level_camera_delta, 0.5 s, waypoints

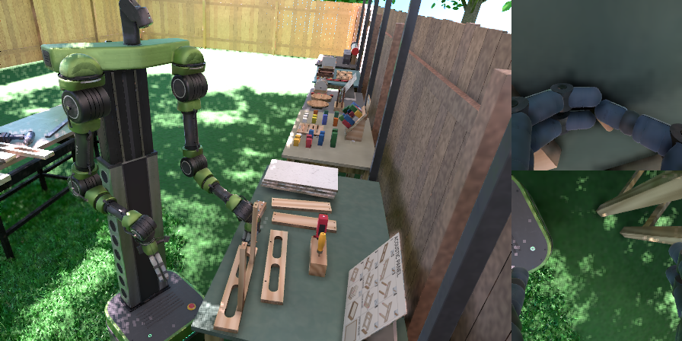R -343 1038 1068, 31 94 -16, 48 -29 -83, 126, tips 0 -75 146, 12 74 147, -12 74 147. L 41 1088 1331, 1 100 0, 61 0 79, 0, tips 0 7 128, 12 -5 129, -12 -8 131. Base. Camera 1867, 3 46 89, 100 -6 0

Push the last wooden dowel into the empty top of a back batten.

L500483500500500500500t500498500i500501500m500504498 B500500500
